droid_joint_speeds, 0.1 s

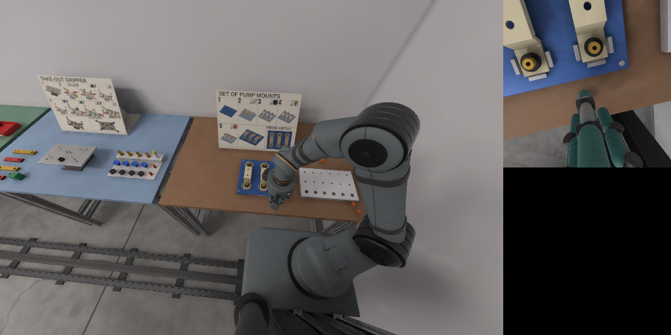R joints 64 -118 26 126 -9 31 17, 309 96 897, 2 0 -100, 50 -87 1, 27. Torso joints 764. Base. Head 5 56. Camera 9 175 1586, 56 5 -83, 9 -100 0

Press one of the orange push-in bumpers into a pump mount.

[-0.01, -0.02, 0.03, -0.01, 0.00, -0.02, 0.04, 0.79, 0.000, 0.000, 0.000, 0.00, 0.00, 0.00]
